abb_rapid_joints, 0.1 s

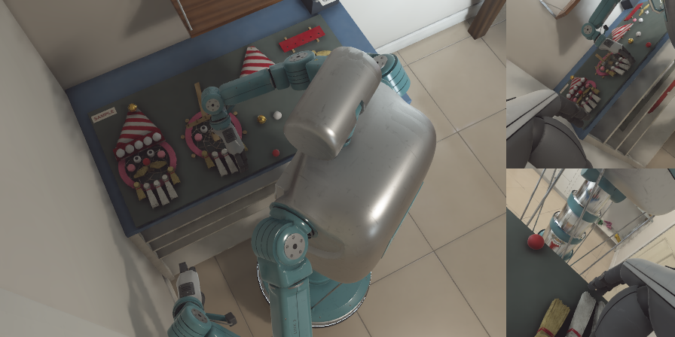R joints 54 11 -72 62 87 -88 -105, 377 -40 33, -1 0 -100, -87 50 1, 96, tips 15 -11 123, 24 103 125, 6 104 125. L joints -41 34 77 140 102 -98 -37, 179 410 281, 0 0 -100, -77 64 0, 96, tips 15 12 123, 21 -106 124, 4 -106 125. Torso joints 368. Base. Camera -78 497 1553, 23 -32 -92, -84 -55 -2
T_ROB_R: MoveAbsJ [54.1,10.7,-72.1,62.5,87.4,-87.8,-105.2], vmax, fine, tool0;
T_ROB_R: g_MoveTo 96.0;
T_ROB_R: Set_thumb [15.1,-10.6,123.5];
T_ROB_R: Set_index [23.5,102.8,125.3];
T_ROB_R: Set_middle [6.4,104.1,125.4];
T_ROB_L: MoveAbsJ [-40.8,33.5,77.5,139.7,101.6,-98.3,-37.0], vmax, fine, tool0;
T_ROB_L: g_MoveTo 96.0;
T_ROB_L: Set_thumb [15.2,12.0,123.1];
T_ROB_L: Set_index [21.2,-105.7,124.2];
T_ROB_L: Set_middle [4.1,-106.2,125.3];
Set_torso [368.0];
Set_base [0.0,0.0,0.0];

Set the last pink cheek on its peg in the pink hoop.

T_ROB_R: MoveAbsJ [54.4,11.1,-71.9,63.6,87.6,-88.2,-104.4], vmax, fine, tool0;
T_ROB_R: Set_thumb [15.2,-10.8,124.1];
T_ROB_R: Set_index [23.6,104.5,125.1];
T_ROB_R: Set_middle [6.3,103.8,125.4];
